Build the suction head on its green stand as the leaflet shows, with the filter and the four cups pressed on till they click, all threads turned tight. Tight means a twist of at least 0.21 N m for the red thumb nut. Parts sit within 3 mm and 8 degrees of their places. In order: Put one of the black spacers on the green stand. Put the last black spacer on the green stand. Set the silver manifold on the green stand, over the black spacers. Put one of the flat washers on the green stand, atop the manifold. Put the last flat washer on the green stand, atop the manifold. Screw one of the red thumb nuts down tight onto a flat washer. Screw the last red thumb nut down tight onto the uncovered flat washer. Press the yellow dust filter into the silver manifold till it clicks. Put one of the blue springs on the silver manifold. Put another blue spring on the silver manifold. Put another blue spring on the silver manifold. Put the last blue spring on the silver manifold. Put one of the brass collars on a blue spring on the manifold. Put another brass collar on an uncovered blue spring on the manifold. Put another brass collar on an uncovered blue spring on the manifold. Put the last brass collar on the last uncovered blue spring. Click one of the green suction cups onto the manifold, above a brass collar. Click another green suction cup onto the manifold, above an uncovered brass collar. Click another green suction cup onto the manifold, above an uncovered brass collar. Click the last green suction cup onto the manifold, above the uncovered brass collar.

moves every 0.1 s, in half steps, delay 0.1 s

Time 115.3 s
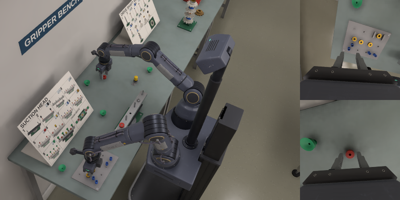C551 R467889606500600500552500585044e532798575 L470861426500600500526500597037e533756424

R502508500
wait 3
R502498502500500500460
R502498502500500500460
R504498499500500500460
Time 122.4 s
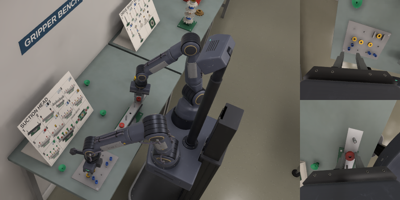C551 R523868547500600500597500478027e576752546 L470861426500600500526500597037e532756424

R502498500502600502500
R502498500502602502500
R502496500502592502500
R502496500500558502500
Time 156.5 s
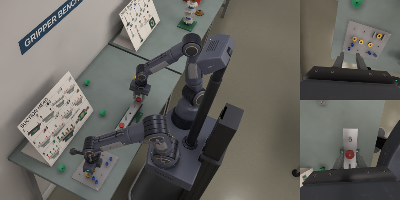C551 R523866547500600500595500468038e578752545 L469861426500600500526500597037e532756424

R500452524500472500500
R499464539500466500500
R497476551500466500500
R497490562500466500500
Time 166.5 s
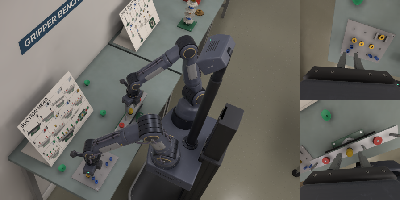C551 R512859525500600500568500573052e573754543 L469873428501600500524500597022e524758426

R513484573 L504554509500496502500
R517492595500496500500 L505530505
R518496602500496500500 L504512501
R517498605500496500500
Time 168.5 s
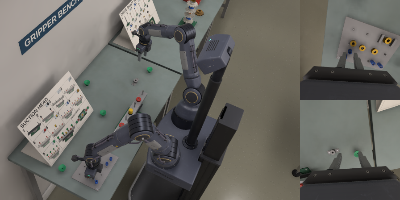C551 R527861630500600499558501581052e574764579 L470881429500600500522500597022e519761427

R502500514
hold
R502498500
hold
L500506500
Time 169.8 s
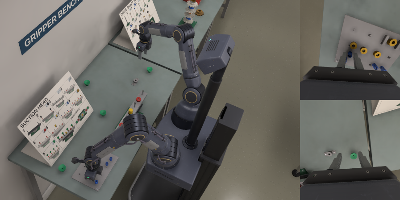C551 R527861634500600500557500582052e573766581 L470886429500600500522500597022e514763428

L502498498500500500486
hold
hold
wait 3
L502484502
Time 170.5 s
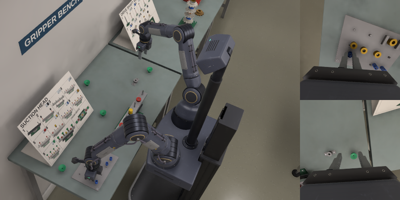C551 R527861634500600500557500582052e573766581 L469886429500600500522500597014e514763428

L505458507
L512434520
L521420541
L529422562
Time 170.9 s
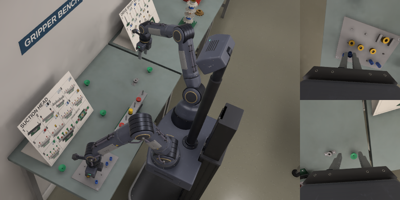C551 R527861634500600500557500582052e573766581 L470878431500600500522500598014e521759427

L536430577
L539444584
L542456588
L545460594
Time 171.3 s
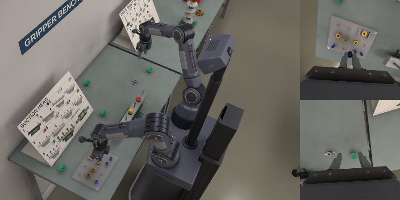C551 R527861634500600500557500582052e573766581 L479862450500600500522501598014e537755425

L545466594
L546470597
L545476596
L548478599
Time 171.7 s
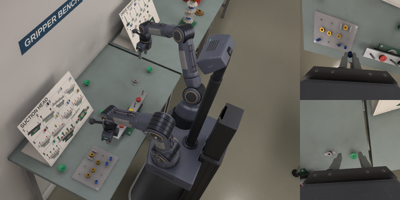C551 R527861634500600500557500582052e573766581 L488854471500600499522501598014e537754427

L546482599
L546484597
L546486597
L546488597
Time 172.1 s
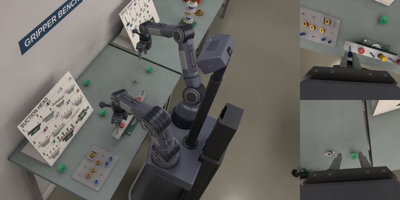C551 R527861634500600500557500582052e573766581 L497851490500600499522501598014e533754432

L546490597
L548492597
L548494599
L548496599
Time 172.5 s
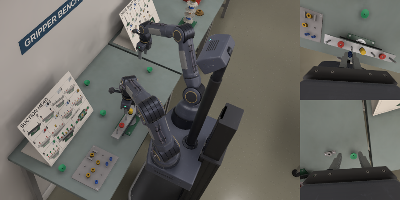C551 R527861634500600500557500582052e573766581 L507849512500600499522501598014e528754446

L545498596
L546502597
L546504597
L545508596
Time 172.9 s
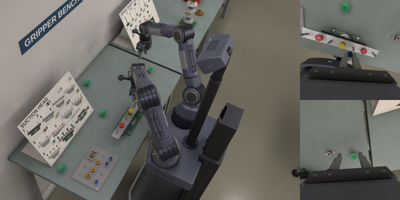C551 R527861634500600500557500582052e573766581 L519849537500600499522501598014e526758469

L545514594
L539520582
L526524556
L515518528
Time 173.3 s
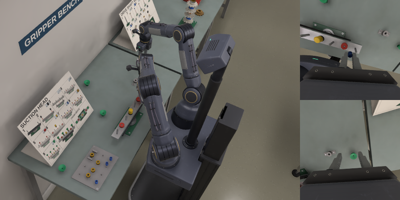C551 R527861634500600500557500582052e573766581 L527852555500600499522501597014e527763483

L506508509
hold
hold
hold
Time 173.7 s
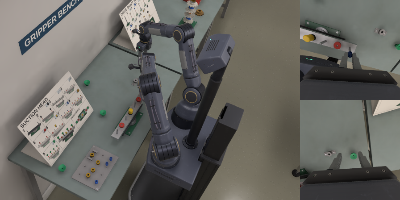C551 R527861634500600500557500582052e573766581 L529854560500600500522500598014e528764487

hold
hold
L499498494
hold
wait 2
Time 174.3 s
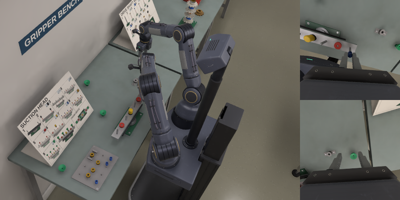C551 R527861634500600500557500582052e573766581 L528854559500600500522500598014e528764487

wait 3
L502502498
L502506498
L502508498
L502510498
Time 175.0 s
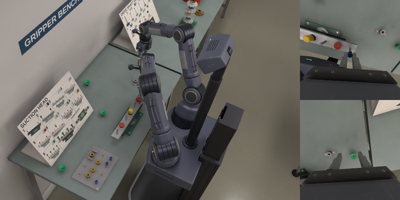C551 R527861634500600500557500582052e573766581 L528856559500600500522500598014e528765488

L502510498
L501510496
L501510496
L500510498
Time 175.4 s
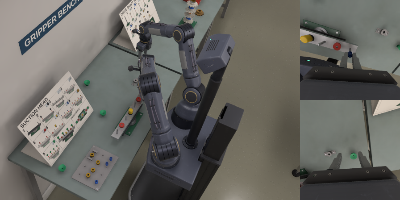C551 R527861634500600500557500582052e573766581 L529858559500600500522500597014e528765488

L500510498
L502510498
L502508498
L502510498
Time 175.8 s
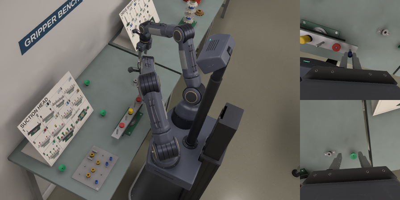C551 R527861634500600500557500582052e573766581 L528861559500600500522500598014e527766489

L501510496
L499510496
L500510498
L502510498
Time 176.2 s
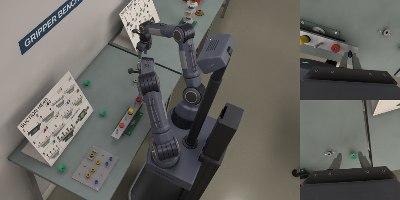C551 R527861634500600500557500582052e573766581 L528863559500600500522500598014e527767490

L502510498
L502510498
L500508498
L499508496
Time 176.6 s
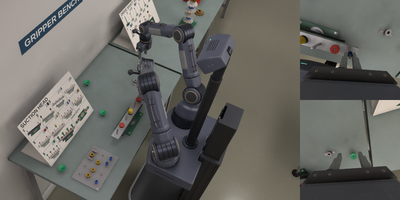C551 R527861634500600500557500582052e573766581 L529865559500600500522500597014e527767491

L501510496
L502508498
hold
L502498498
hold
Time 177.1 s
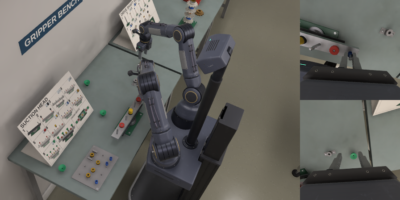C551 R527861634500600500557500582052e573766581 L528867559500600500522500598014e527768492

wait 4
L500498498500500500510
L500498498500500500509
hold
hold
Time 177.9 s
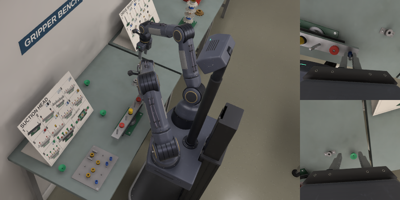C551 R527861634500600500557500582052e573766581 L528867559500600500522500597014e527768492

hold
hold
L502490498
L502468498
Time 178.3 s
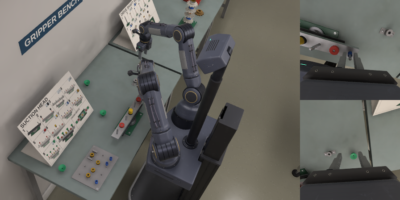C551 R527861634500600500557500582052e573766581 L528867559500600500522500598023e527768492

L499452494
L495452485
L490462465
L479470437
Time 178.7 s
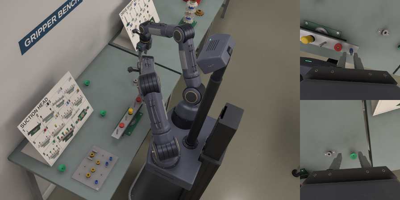C551 R527861634500600500557500582052e573766581 L527857556500600500522500597023e527763485

L468476414
L465480407
L464484401
L464488401
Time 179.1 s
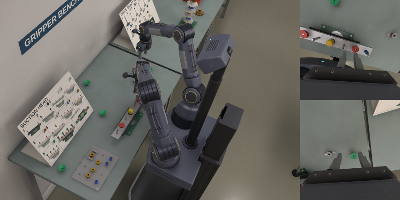C551 R527861634500600500557500582052e573766581 L520853539500600500522500597023e526758472

L464492401
L462494401
L464496401
L464500399
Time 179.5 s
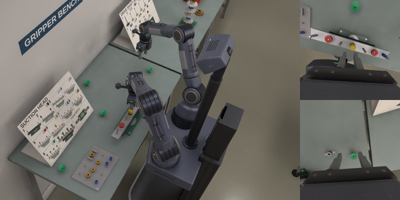C551 R527861634500600500557500582052e573766581 L512851518500600500522500597023e527754453

L462504401
L462506401
L464510401
L464516401
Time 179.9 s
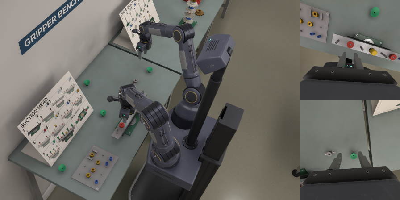C551 R527861634500600500557500582052e573766581 L504852496500600500522500597023e532753437

L465522405
L465528405
L466536411
L468548414
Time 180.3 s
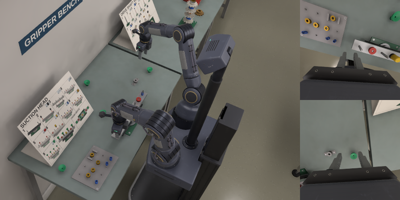C551 R527861634500600500557500582052e573766581 L496858475500600500522500597023e537754427

L472560424498502500500
L477574437
L486576456
L493566475
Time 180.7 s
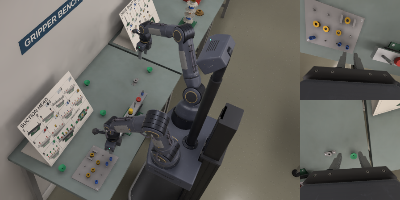C551 R527861634500600500557500582052e573766581 L490875459501600500523500597023e529756430

L499542492500500502500
L502520498
hold
hold
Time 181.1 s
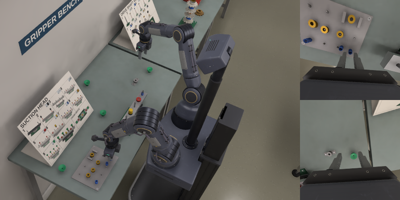C551 R527861634500600500557500582052e573766581 L490881458500600500523500597023e524757432

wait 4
L500498502
hold
hold
L502500498
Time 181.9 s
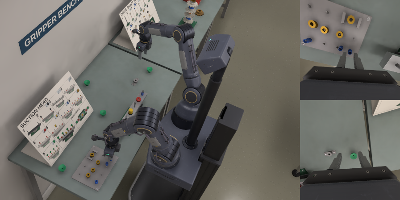C551 R527861634500600500557500582052e573766581 L489881458500600500523500597023e524757432

hold
L502506498
L502518500
L502528500
L502524498
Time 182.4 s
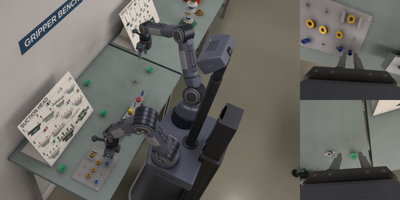C551 R527861634500600500557500582052e573766581 L489885458500600500523500597023e521758435

L502514498
L502506500
L502502500
hold
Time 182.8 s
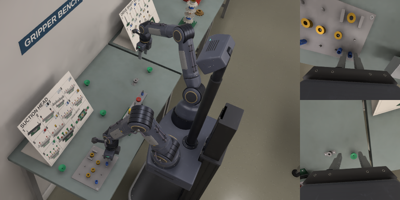C551 R527861634500600500557500582052e573766581 L489887458500600500523500597023e519759436

hold
L502498500500500500486
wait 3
L502500498
hold
hold
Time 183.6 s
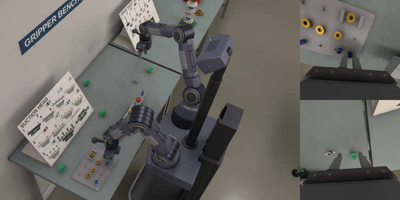C551 R527861634500600500557500582052e573766581 L489887458500600500523500597014e519759436

hold
L502490500
L502466500
L503440506
L507422517
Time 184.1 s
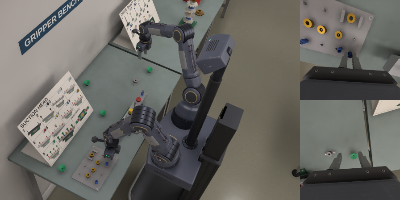C551 R527861634500600500557500582052e573766581 L490881458500600500523500597013e526756432

L514414532
L521418551
L526430566
L528442576
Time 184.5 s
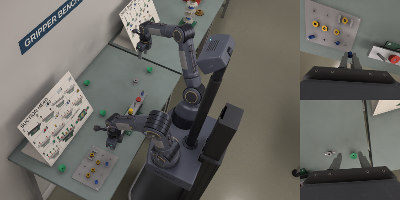C551 R527861634500600500557500582052e573766581 L492865465500600500523500597013e536754427

L532452586
L534464589
L535472591
L537478593
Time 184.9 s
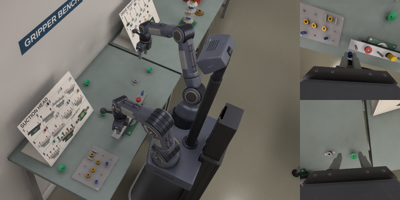C551 R527861634500600500557500582052e573766581 L499854486500600499523501597013e534754432

L537484593
L537490595
L535494595
L535498593
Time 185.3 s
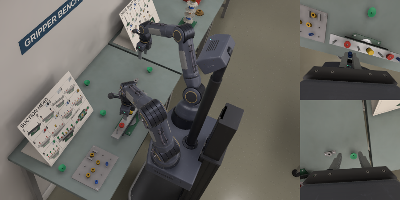C551 R527861634500600500557500582052e573766581 L507851508500600499523501597013e528754445

L537502593
L537508593
L531512582
L523516561
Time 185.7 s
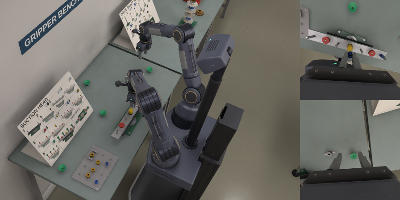C551 R527861634500600500557500582052e573766581 L515852528500600499523501597013e525756463

L515514536
L506508513
hold
hold
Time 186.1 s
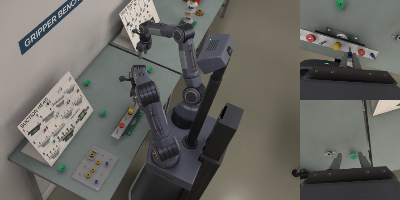C551 R527861634500600500557500582052e573766581 L517855536500600500523500597013e525758468

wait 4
L501498496
hold
L501498496
hold
hold
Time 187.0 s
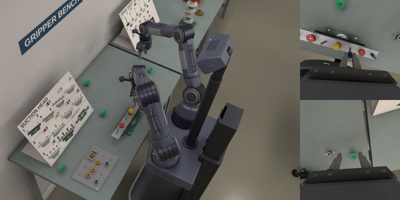C551 R527861634500600500557500582052e573766581 L517855535500600500523500597013e525758467

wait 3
L502500498
L502504498
L499508496
L499510496
L502510498
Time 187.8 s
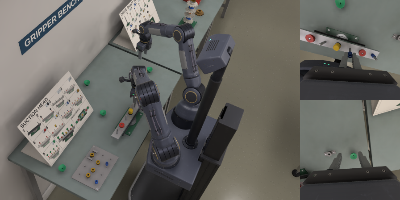C551 R527861634500600500557500582052e573766581 L517856535500600500523500597013e525758468

L502510498
L502510498
L501510496
L501510496
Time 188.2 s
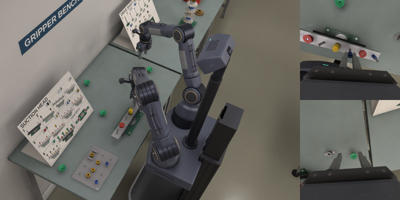C551 R527861634500600500557500582052e573766581 L517859535500600500523500597013e524758469

L500510498
L500510498
L502510498
L502510498
